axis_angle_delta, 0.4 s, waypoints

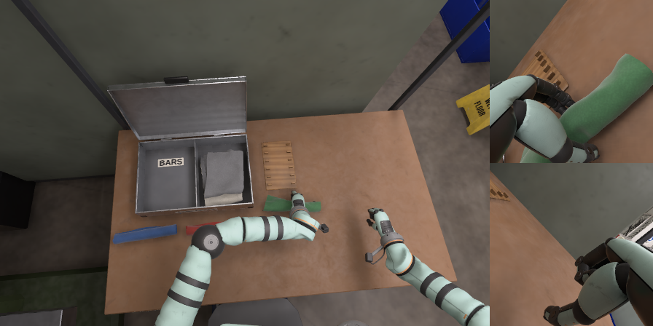R 437 -430 923, 47 0 -88, 88 0 47, 11, tips 13 11 105, 17 35 54, 5 34 54. L 494 -193 863, 0 0 -100, -100 8 0, 46, tips 13 -10 105, 18 -69 105, 3 -69 106. Base. Camera 303 17 1891, 34 -3 -94, -9 -100 0

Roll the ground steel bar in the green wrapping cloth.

right position: 0.1 0.0 0.0; rotation: -0.24 -0.72 0.65 0.2; gripper: 1.1; thumb: 0.0 0.0 0.0; index: 0.0 0.0 0.0; middle: 0.0 0.0 0.0
left position: 0.1 1.1 0.0; rotation: 0.62 -0.28 0.73 0.1; gripper: 4.6; thumb: 0.0 0.0 0.0; index: 0.0 0.0 0.0; middle: 0.0 0.0 0.0
base: 0.0 -1.1 0.0
